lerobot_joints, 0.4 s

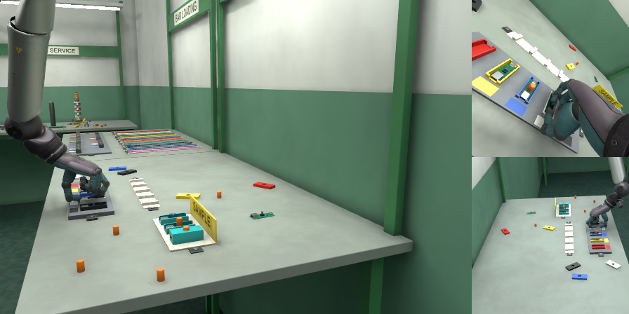R joints -10 61 35 133 30 -56 -37, 337 252 11, 5 2 -100, 89 46 5, 15, tips 17 25 107, 17 67 108, 6 45 63, -10 42 56, -22 42 51. Torso joints 744. Base. Camera 759 -671 302, -5 98 -19, 100 5 -1
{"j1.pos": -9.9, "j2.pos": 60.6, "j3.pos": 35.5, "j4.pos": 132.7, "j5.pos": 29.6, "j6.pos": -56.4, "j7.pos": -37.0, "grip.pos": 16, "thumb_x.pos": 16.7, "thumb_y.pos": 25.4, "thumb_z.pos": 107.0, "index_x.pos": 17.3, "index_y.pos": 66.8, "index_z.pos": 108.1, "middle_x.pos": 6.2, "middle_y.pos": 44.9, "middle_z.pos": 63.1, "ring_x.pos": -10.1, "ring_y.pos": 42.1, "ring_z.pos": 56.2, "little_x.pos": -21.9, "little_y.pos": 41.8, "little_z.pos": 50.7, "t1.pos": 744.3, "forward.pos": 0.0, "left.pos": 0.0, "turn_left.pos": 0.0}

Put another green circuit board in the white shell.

{"j1.pos": -9.9, "j2.pos": 60.2, "j3.pos": 35.6, "j4.pos": 132.9, "j5.pos": 29.9, "j6.pos": -56.2, "j7.pos": -37.1, "grip.pos": 15, "thumb_x.pos": 16.7, "thumb_y.pos": 24.9, "thumb_z.pos": 107.0, "index_x.pos": 17.3, "index_y.pos": 67.3, "index_z.pos": 108.1, "middle_x.pos": 6.2, "middle_y.pos": 45.0, "middle_z.pos": 63.0, "ring_x.pos": -10.6, "ring_y.pos": 41.6, "ring_z.pos": 56.9, "little_x.pos": -21.5, "little_y.pos": 41.8, "little_z.pos": 50.7, "t1.pos": 744.3, "forward.pos": 0.0, "left.pos": 0.1, "turn_left.pos": 0.0}
